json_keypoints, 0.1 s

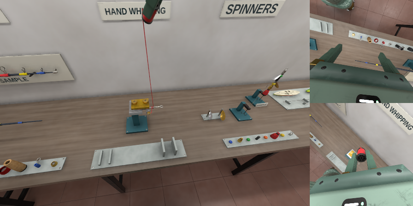R 500 -52 495, 58 34 -74, 75 -57 33, 26. L 374 430 283, 0 0 -100, 0 100 0, 110. Base. Head -8 45. Camera 176 -11 525, 70 -10 -71, -14 -99 0
{"right": {"points": [429.7, -92.6, 583.2, 482.5, -38.9, 487.0, 517.2, -65.1, 502.4]}, "left": {"points": [373.8, 430.5, 403.2, 373.6, 495.5, 283.2, 373.7, 365.5, 283.2]}, "base": [0.0, 0.0, 0.000], "head": [-0.141, 0.786]}

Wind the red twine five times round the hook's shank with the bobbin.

{"right": {"points": [429.4, -92.3, 586.8, 485.8, -41.3, 492.1, 513.1, -62.0, 504.3]}, "left": {"points": [373.8, 430.4, 403.1, 373.7, 495.4, 283.1, 373.8, 365.4, 283.1]}, "base": [0.1, 0.1, 0.000]}
